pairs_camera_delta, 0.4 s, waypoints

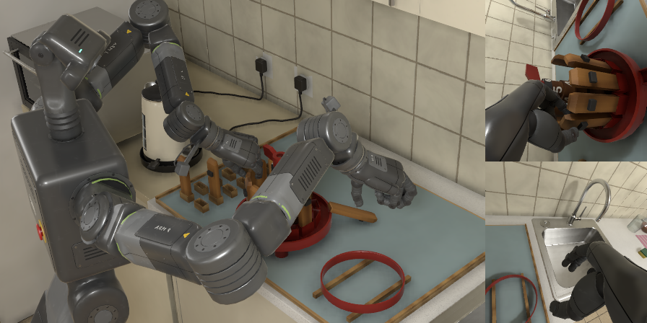R 253 71 1485, 7 68 73, 100 -5 -5, 59, tips 15 10 125, 23 84 125, 6 83 126, -10 40 66, -22 39 59. L 18 28 1871, 27 45 85, -92 -13 36, 11, tips 16 -28 124, 17 -65 126, 6 -44 66, -10 -41 58, -21 -40 53. Base. Camera 1186, -7 -84 -53

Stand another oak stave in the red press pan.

R: position x=-1 y=+0 z=+0 rotation rx=+0.0 ry=+0.5 rz=+0.3 thumb thumb_x=+0 thumb_y=+0 thumb_z=+0 index index_x=+1 index_y=+0 index_z=+0 middle middle_x=+0 middle_y=+0 middle_z=+0 ring ring_x=+0 ring_y=+0 ring_z=-1 little little_x=+1 little_y=+0 little_z=+0 | L: position x=-2 y=-14 z=-8 grip=+2 thumb thumb_x=-1 thumb_y=+1 thumb_z=+0 index index_x=-1 index_y=-2 index_z=-1 middle middle_x=+0 middle_y=+1 middle_z=+6 ring ring_x=+0 ring_y=+1 ring_z=+6 little little_x=+1 little_y=+1 little_z=+6 | base forward=+0 left=+0 turn_left=+0.0
